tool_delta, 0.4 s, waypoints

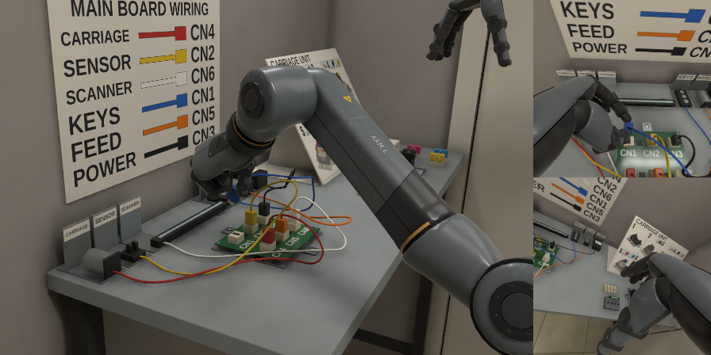R 325 69 876, 0 100 0, -65 0 76, 96, tips 17 -13 122, 29 106 124, 6 107 125, -18 107 121. L -45 268 776, 22 81 55, 97 -15 -17, 1, tips 11 -33 123, 24 -57 125, 6 -45 63, -14 -43 56. Base. Camera 378, 1 31 95, 100 -3 0

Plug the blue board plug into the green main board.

R500500500 L467486525496507485499t509487497i499513495m500500500r500500500 B500500500
